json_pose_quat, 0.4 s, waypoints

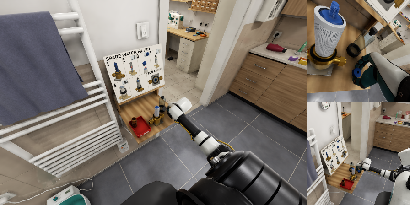R 466 -485 17, 0 0 -100, 93 -38 0, 30, tips 15 23 124, 24 67 126, 6 69 125, -10 40 66, -22 39 59. Base. Head -35 43. Camera 69 -52 684, 59 -41 -69, -57 -82 1
{"arm": {"position": [0.466, -0.485, 0.017], "rotation": [0.000, 0.831, 0.557, -0.002], "gripper": 0.030, "thumb": [0.015, 0.023, 0.124], "index": [0.024, 0.067, 0.126], "middle": [0.006, 0.069, 0.125], "ring": [-0.010, 0.040, 0.066], "little": [-0.022, 0.039, 0.059]}, "base": [0.000, 0.000, 0.000], "head": [-0.603, 0.744]}

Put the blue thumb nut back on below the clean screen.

{"arm": {"position": [0.465, -0.485, 0.021], "gripper": 0.027, "index": [0.023, 0.066, 0.126], "middle": [0.006, 0.063, 0.126], "little": [-0.021, 0.039, 0.059]}}
